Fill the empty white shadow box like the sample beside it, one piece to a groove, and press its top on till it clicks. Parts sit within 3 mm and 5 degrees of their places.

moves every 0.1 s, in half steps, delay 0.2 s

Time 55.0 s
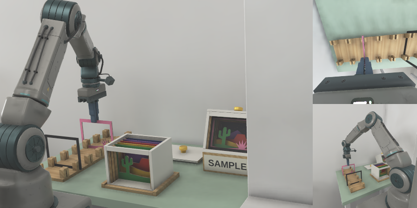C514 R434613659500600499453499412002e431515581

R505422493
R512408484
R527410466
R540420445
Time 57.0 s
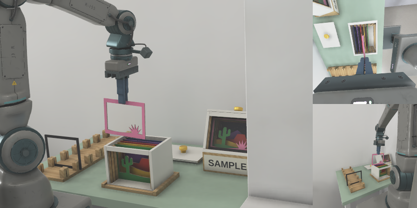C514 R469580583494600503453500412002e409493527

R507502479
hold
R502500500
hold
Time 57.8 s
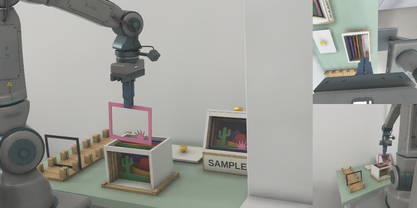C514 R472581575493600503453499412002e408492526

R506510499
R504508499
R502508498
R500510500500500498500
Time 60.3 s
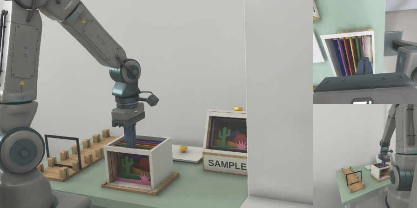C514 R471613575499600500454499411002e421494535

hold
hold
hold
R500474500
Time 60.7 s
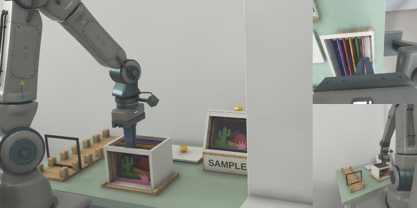C514 R471613575499600500454499411005e421494535

R495450503
R471440522
R445446543500500500540
R425466560500500500540
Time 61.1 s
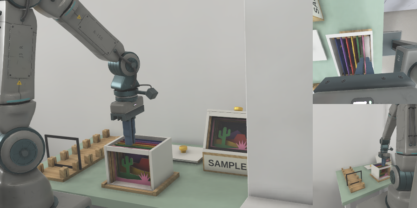C514 R469604577499600500454500411005e415493532

R414488566500502500540
R409502570500500502515
R409506570500500502500
R411506570
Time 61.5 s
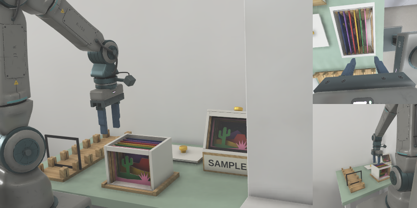C514 R451600590500600499454499411060e410493531

R411504570
R409504570
R409506568
R414506564
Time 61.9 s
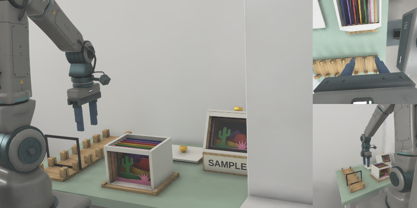C514 R435601603499600499453499412060e411493534

R423504559e518510541
R441502546e517508535
R461502531
R480500515
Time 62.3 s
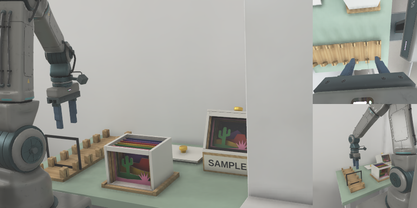C514 R417602617500600499454498411060e414495543

R493500505
hold
hold
hold
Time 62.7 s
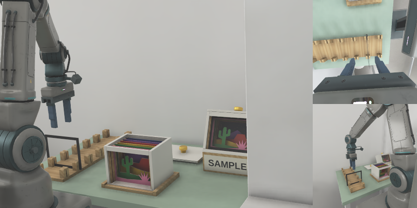C514 R413602620499600499454499411060e415495547

hold
R499510492
R494522485500500498480
R492532483
R494538487500500500463
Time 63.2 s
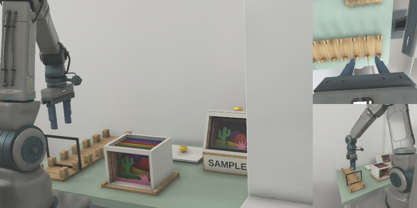C514 R413604619499600499453499411060e415495547

R497532493
R500522498
hold
hold
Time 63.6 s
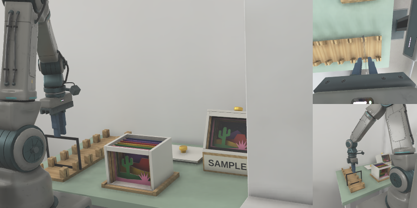C514 R412611616500600499454499411018e416496549

R500500500
R500500500500500500482
hold
R500500500
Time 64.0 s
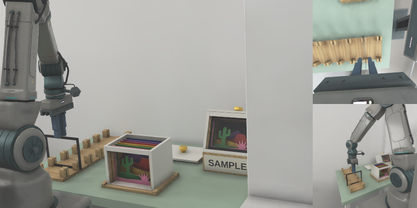C514 R412612616500600499454499411016e416496550

hold
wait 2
R500480500
R502454500
R505428497
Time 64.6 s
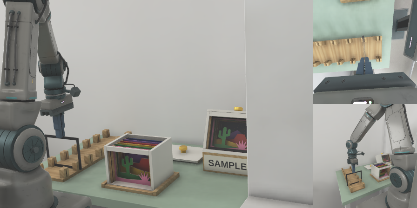C514 R412610616500600499454499411002e416496549

R511412492
R527412478
R546420464
R559432454
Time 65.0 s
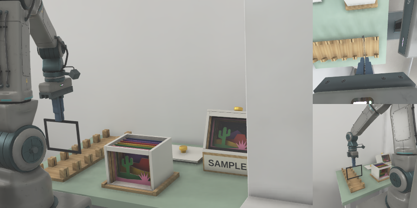C514 R414595615500600499454499411002e411494541

R566442449
R573460444502500502500
R577474441
R580486439500500502500
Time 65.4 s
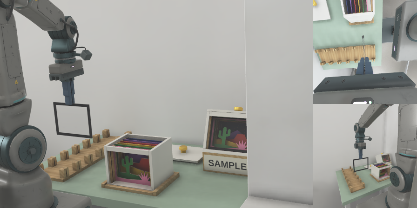C514 R428581603499600500454500411002e402493525

R580492439500500502500
R582496439501500504500
R582498437
R582502439500500502500
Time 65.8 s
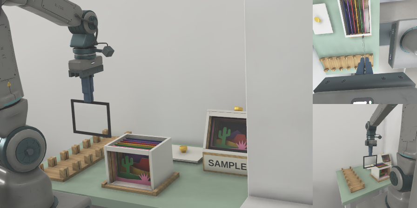C514 R443579592496600501454500411002e400493522

R579504441500500502500
R575504442
R568502447502500502500
R550502461
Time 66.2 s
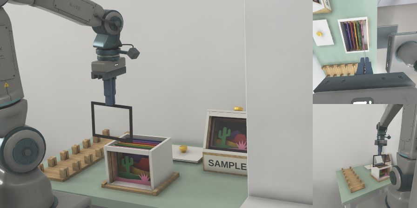C514 R461579579494600502454499411002e402493522

R534502475
R516500488
hold
hold
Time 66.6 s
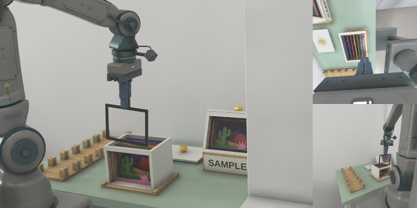C514 R471579571493600503454500411002e405492524

hold
R500508502498500500500
R502516502
R504516501
R505510497
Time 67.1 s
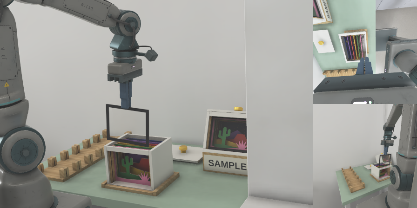C514 R471581571493600502454499411002e406492524

R505508497500500498500
R502508498
R500508500
R498508500498500498500
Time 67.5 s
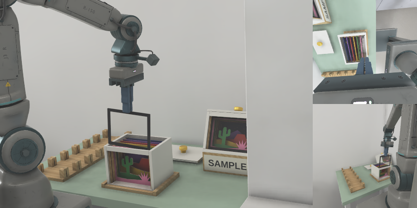C514 R471583571494600502454499411002e407492525

R498506502
hold
hold
hold
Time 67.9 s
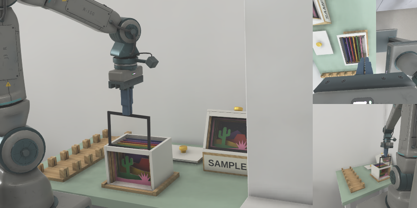C514 R471584571495600502454499411002e407492525

R498500500500500498500
R496504499501500496500
R496512499499500496500
R496524501497500495500
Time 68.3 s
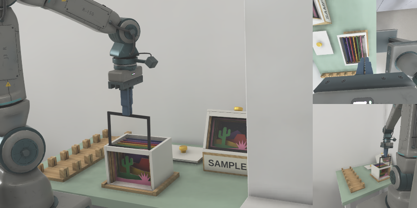C514 R471585571496600502454500411002e406492524

R495542503497500495500
R496556501499500496500
R498562500
R498560500
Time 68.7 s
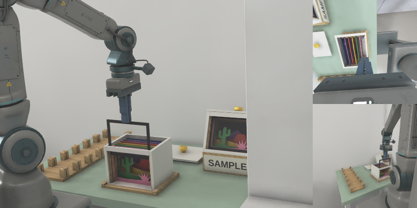C514 R470592572499600500454499411002e407492525

R498556500
R500550500
R500536500
R500522500
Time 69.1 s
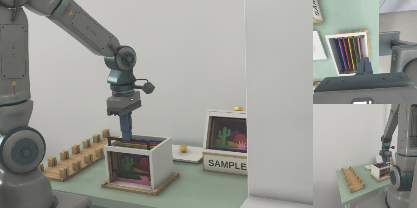C514 R470606571500600500454500411002e414493530

hold
R500502500500500500510
R500500500500500500507
hold
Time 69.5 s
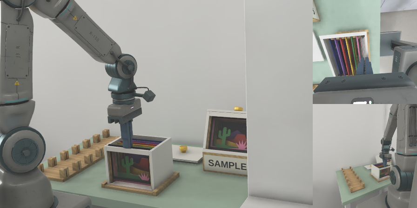C514 R470609571500600500454500411012e416493532

hold
hold
hold
hold
hold
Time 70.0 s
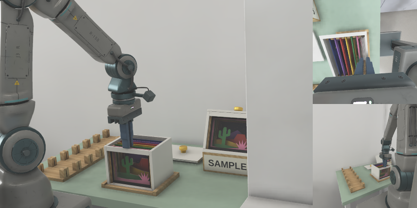C514 R469609571500600500454500411008e416493532

R504478511
R512460526
R528464557497496492500
R544480583492494483540
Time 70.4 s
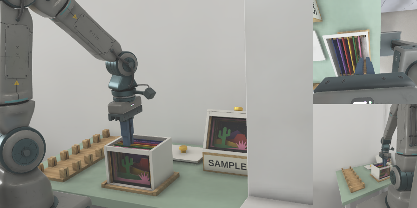C514 R470606573500600500454500411008e415493531

R552490599491492477540
R554496601492490475540
R554498601492490475522
R554500603492490475500e545526567
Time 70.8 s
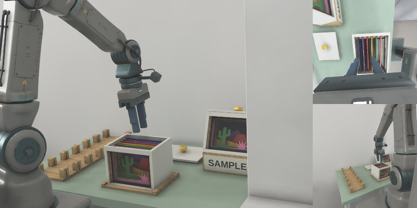C514 R481601593515599494459501409048e423496542

R554498601492492475500
R554498599494492475500
R554502601492490475500
R552508599492490475500
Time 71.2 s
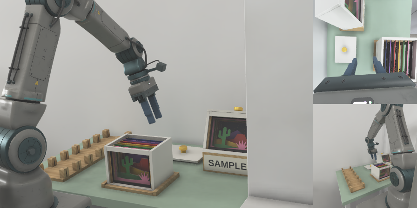C514 R492601612531594490464501407048e431500553

R544536583492490475500
R535568562492490475500
R525588538491490477500
R514592518493492479500
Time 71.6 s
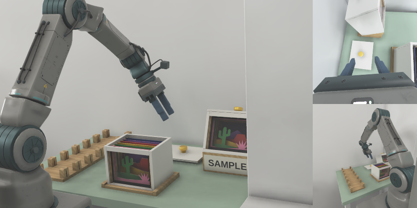C514 R502606632548586486472501404060e436510571

R506574503496494487500e500534542
R502550498e505522521
R501526496e505510509
hold
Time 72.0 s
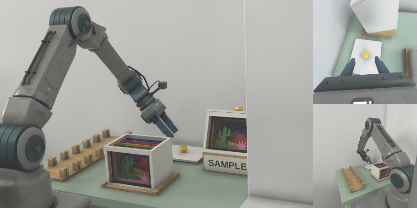C514 R504623636559579485476500403060e436520585

hold
hold
hold
hold
R510512497500502498500
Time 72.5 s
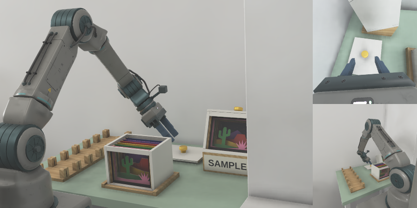C514 R505625635559579485476500403060e437521586

R523524493500502498492
R533538493
R538540489500500498490
R530536490
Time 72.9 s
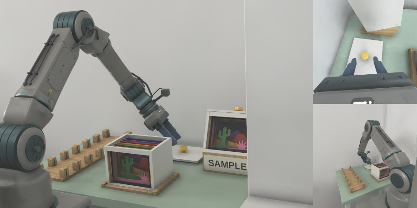C514 R509630634560579485476500403052e439525588

R519524495
R508510497500500500500
hold
R500500500
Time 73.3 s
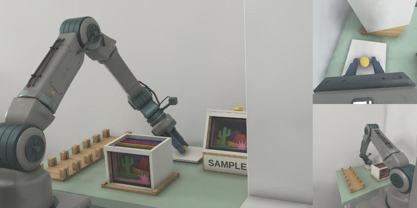C514 R513635633560578485476500403042e442528590

R500500500500500500460
R500500500500500500460
R500500500500500500464
hold
hold
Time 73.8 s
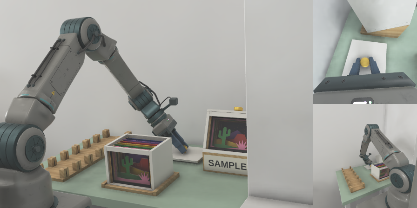C514 R513636633560578485476500403026e442528590

hold
R500478500
R500452500
R500422498
R500404500
R498396500e491454452
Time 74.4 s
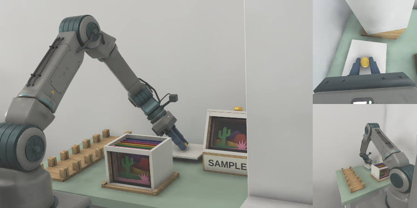C514 R513629633560578485476500403026e440524586

R495398491
R482408473
R466422455
R451450434500500500500
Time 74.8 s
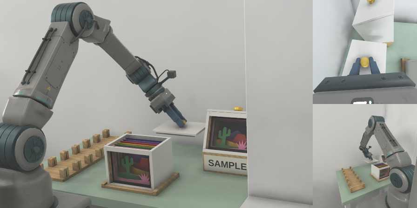C514 R513607632560579485476500403026e437513575

R445476421
R441494417500500502500
R439500416
R438504414
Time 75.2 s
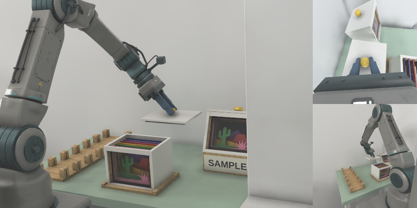C514 R503598619560579486476500403026e429505565

R439504416500500500500
R443504421
R448502428
R461502446500500502500
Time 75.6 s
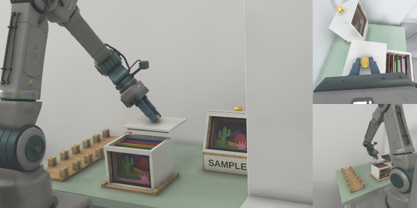C514 R490599601560579486477501403026e420497551

R475502464
R488502482
hold
hold
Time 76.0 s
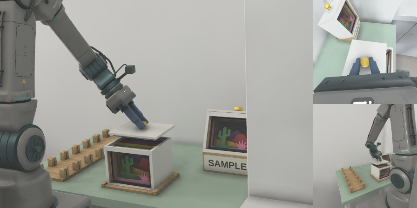C514 R481600588559579486477501403026e414494540

hold
R496502489498500498500
R491506478
R488510474
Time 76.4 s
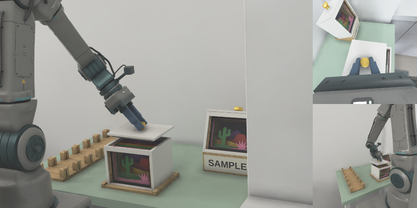C514 R481600588559579486477500403026e414494540

R490510474
R493510481
R496510489
R499510496
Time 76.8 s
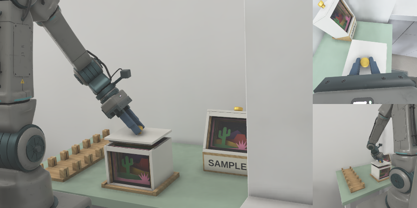C514 R479602583560579485477500403026e413494537

R500510500
R500510500
R500508500
hold
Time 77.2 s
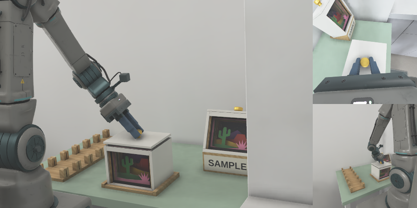C514 R478604582560579485477500403026e413494538

hold
R500504500
R500510500
R500514500
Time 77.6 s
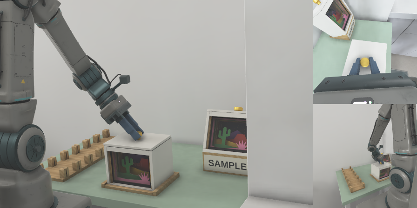C514 R478605582560578485476500403026e414494539

R502518500
R502520500
R502524500
hold
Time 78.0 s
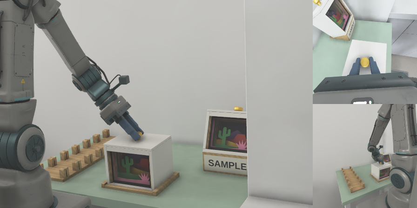C514 R478605582561578485476500403027e414494540

hold
R502516500
R500510500
R500504502
R500500502
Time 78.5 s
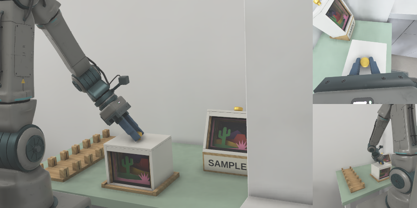C514 R478605582561578485476500403026e414494540

R500498502
hold
hold
hold
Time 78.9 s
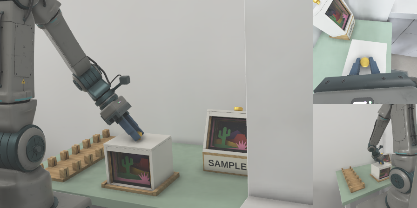C514 R478605582560578485476500403026e414494539

hold
R500500500500500500514
hold
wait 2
R498498500500500500509
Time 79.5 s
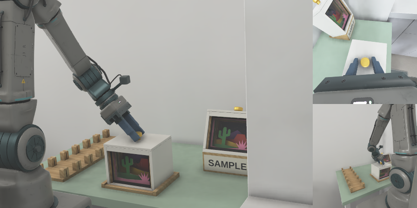C514 R478605582560578485476500403040e414494539

R488480502
R477456505
R469426508
R464408509
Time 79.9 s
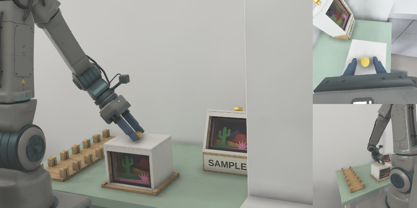C514 R477602582560578485476500403049e412493535

R469400508
R475406504
R483428504
R492454503
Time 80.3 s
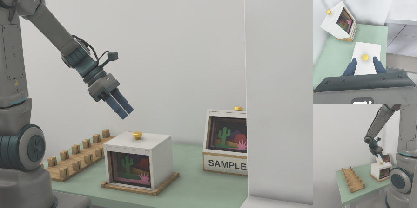C514 R470585584560579485477500403049e406492524

R496478501
hold
hold
hold
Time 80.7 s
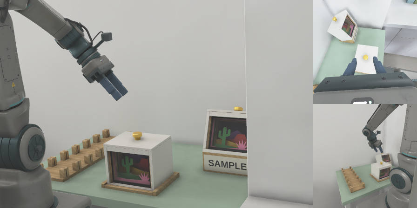C514 R468574584560579485477500403049e404493518

hold
hold
hold
hold
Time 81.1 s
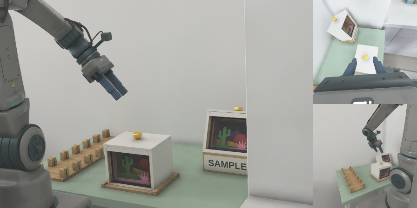C514 R468574584560579485477500403049e404493518

hold
hold
hold
hold
